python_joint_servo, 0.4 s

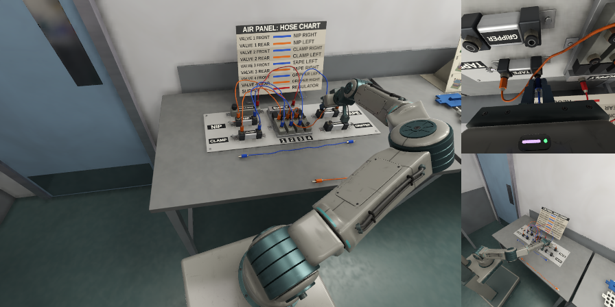R joints 80 67 62 71 -48 35 -17, 605 -513 77, 62 -11 -77, 16 99 -2, 13. Torso joints 500. Base. Camera -4 128 656, 61 -19 -77, -30 -96 0
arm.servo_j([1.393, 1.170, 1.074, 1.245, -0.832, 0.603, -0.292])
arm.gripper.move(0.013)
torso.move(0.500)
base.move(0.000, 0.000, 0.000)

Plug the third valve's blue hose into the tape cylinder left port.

arm.servo_j([1.379, 1.202, 1.048, 1.234, -0.830, 0.585, -0.309])
arm.gripper.move(0.000)
torso.move(0.499)
